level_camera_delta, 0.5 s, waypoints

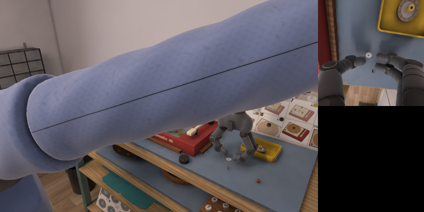R 241 472 651, 0 100 0, 81 0 -59, 23, tips 0 -24 159, 15 22 160, -15 21 161. Base. Camera 506, -1 39 92, 100 3 0

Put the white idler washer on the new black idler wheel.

R492506500500500500496t500500500i500497499m500498499 B500501500
